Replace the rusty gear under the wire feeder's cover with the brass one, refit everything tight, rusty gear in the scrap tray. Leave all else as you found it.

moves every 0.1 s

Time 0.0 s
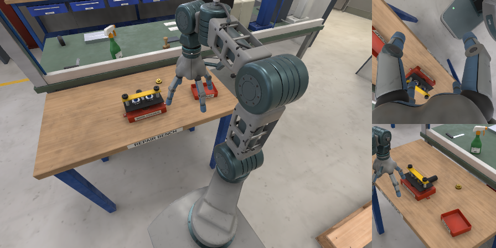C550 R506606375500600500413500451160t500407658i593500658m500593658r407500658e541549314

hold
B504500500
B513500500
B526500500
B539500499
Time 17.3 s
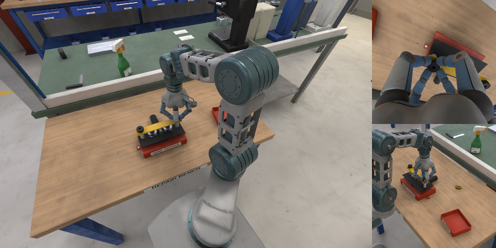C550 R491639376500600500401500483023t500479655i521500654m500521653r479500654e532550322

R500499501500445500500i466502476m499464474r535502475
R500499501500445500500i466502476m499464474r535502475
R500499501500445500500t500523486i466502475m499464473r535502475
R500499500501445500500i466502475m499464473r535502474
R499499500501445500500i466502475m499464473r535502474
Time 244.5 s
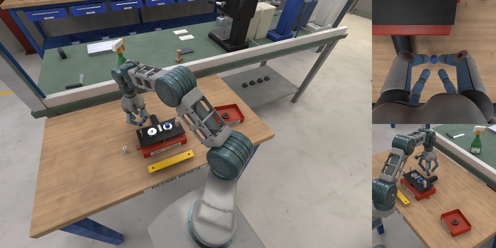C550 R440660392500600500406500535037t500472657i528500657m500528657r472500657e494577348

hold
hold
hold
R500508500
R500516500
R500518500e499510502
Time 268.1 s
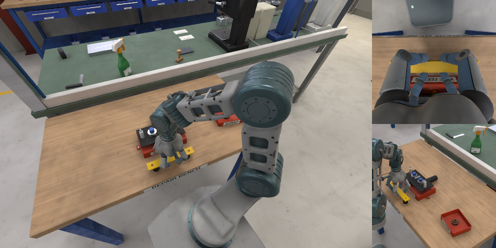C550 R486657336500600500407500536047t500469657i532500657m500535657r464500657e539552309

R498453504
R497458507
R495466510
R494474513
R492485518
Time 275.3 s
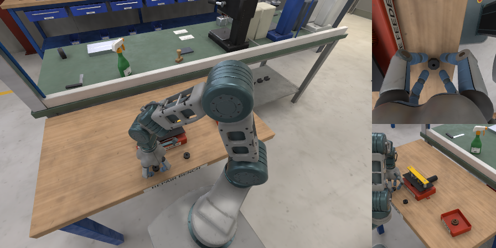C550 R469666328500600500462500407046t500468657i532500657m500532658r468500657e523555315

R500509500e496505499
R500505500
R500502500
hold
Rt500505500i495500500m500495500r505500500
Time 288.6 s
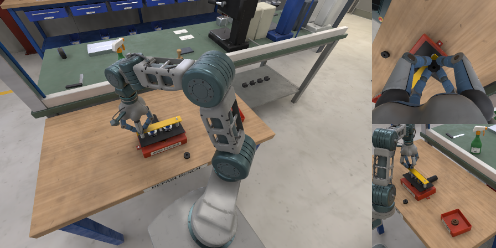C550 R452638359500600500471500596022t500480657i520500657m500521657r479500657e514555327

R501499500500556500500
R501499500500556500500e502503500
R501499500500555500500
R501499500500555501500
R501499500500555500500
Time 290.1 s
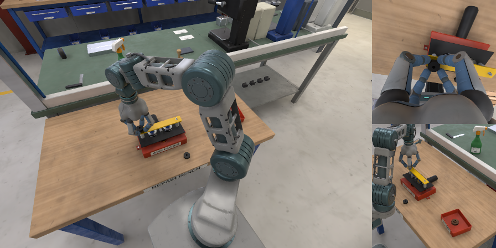C550 R452638359500600500600500493033t500474657i526500657m500526657r473500657e514555327

R500500500500446500500t500495500m500505500r496500500
R501500500500445500500r499500500
R500499500500445500500
R500500500500445500500
R500500500500445500500
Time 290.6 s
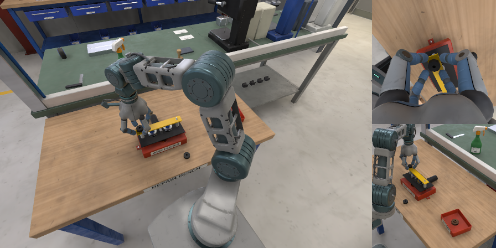C550 R453638359500600500559500581043t500469657i531500657m500531657r469500657e514555327

R500500500500445500500
R500500500500445500500
R500500500500445500500e501503500
R500500500500445500500
R500500500500445500500
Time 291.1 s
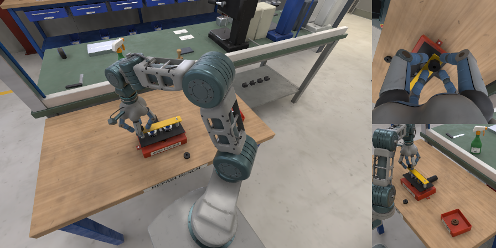C550 R452638359500600500463500593043t500469657i531500657m500531657r469500657e514556327

R499500500500445500500
R500500500500445500500
R500499500500445500500
R500500500500444500500
R500500500500444500500
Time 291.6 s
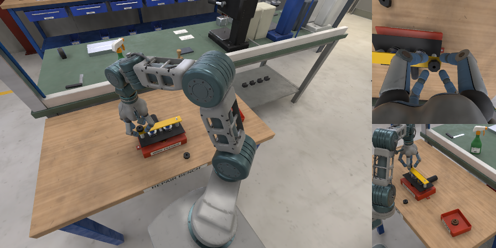C550 R452638359500600500404500527043t500469657i531500657m500531657r469500657e514556327

R500500500500445500500
R500500500500445500500e499503501
R500500500500445500500
R500500500501445500500
R500500500501445500500
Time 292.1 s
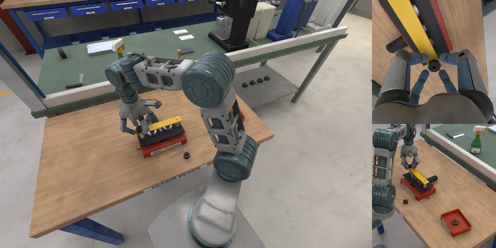C550 R452638359500600500427500432043t500469657i531500657m500531657r469500657e514556327

R500500500500445500500
R500499500500445500500t500504500i495500500m500495500r505500500
R500500500500445500500
R500500500500448500500t500504500i495500500m500495500
R500500500500464500500t500504500i495500500m500495500r505500500
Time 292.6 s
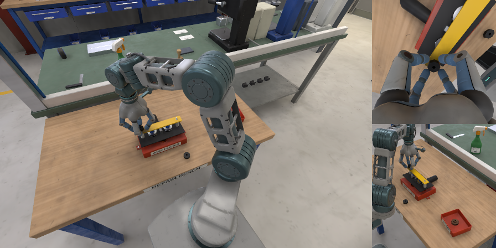C550 R452638359500600500528500404035t500472657i527500657m500527657r473500657e514556327

R500500500500481500500t500504500i495500500m500495500r505500500
R500500500500493500500t500504500i495500500m500495500r505500500
Rt500504500i495500500m500495500r505500500
Rt500504500i499500500m500500499r500500499
Rt500505498i491500496m500491496r509500496
R500500500500501500500t500516491i474500485m500473485r527500485
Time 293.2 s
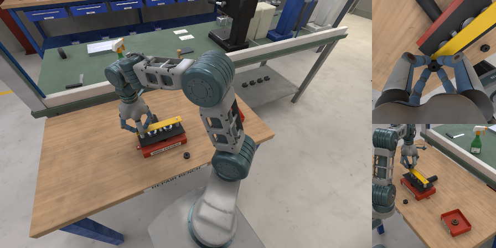C550 R452638359500600500544500410027t500477658i523500658m500523658r476500658e514556327

R500500500500508500500t500526483i460500471m500459471r541500471e503502499
R500500500501517500500t500529481i457500466m500456466r544500466
R500499500501533500500t500528482i457500467m500457467r543500467
R500499500500547500500t500527483i458500468
R500499500500554500500
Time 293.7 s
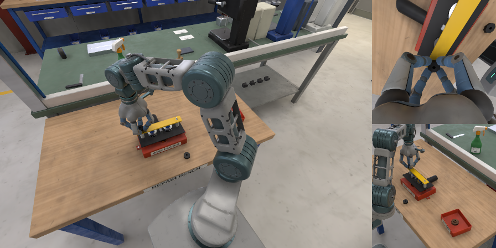C550 R452638359500600500500500400022t500480656i520500657m500521657r479500657e515556327

R500499500500555500500
R500499500500555500500e501502500
R500499500500555500500
R500499500500556500500
R500499500500556500500
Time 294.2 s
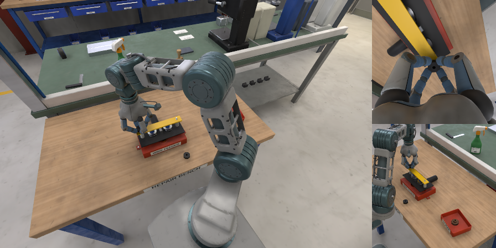C550 R452638359500600500415500448022t500480656i520500657m500521657r479500657e515556327

R500499500500555500500
R500499500500555499500
R500499500500555499500
R500499500500555500500e501503500
R500499500500555500500
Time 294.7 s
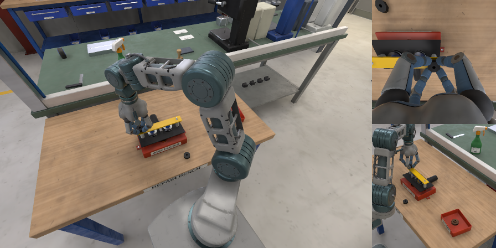C550 R452638359500600500411500545022t500479656i520500657m500521657r479500657e515556326

R501499500500556500500
R500499500500556500500
R501499500500555500500
R501499500499555500500
R501499500499555500500
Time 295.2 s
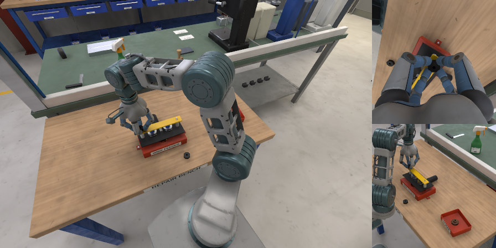C550 R452638359500600500492500600022t500480656i520500657m500521657r479500657e514556327

R501499500500555500500
R501499500500555500500
R501499500500555500500e502503500
R501499500500556500500
R501499500500556500500
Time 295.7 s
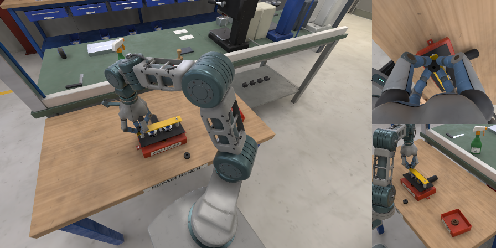C550 R452639359500600500580500560022t500479656i520500657m500521657r479500657e514556327

R501499500500555500500
R501499500500555500500
R501499500500552501500t500521488i466501478m500466477r534501478
R501499500500537500500t500507496i487500494m500487494r513500494
R501499500500518500500t500499500i501500500m500501500r499500500
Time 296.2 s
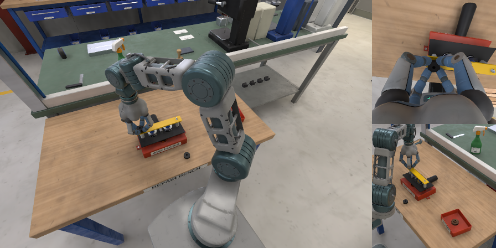C550 R452639359500600500597500478023t500479656i521500657m500521657r479500657e514556327

R500499500500499500500t500497500i503500500m500503500r497500500
R500499500500485500500t500496500i505500500m500505500r495500500
R500500500500467500500t500492501i509500500m500509500r492500500
R500500500500452500500t500492501
R500500500500446500500t500495501m500505500
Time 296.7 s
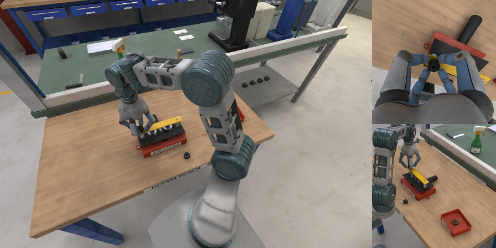C550 R452638359500600500599500513040t500470657i529500657m500530657r471500657e514555327

R500500500500445500500i502500500
R500500500500445500500e503504499
R500500500500445500500
R501500499500445500500
R500500500500445500500
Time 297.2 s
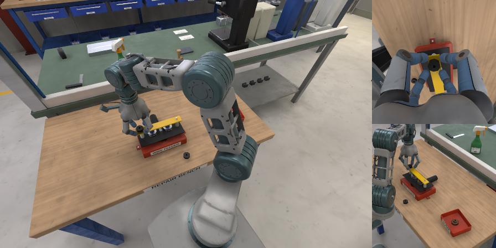C550 R452638359500600500542500591043t500469657i531500657m500531657r469500657e514556326

R500500500500445500500
R500499500500444500500
R499500500500444500500
R499500500500445500500
R500500500500445500500
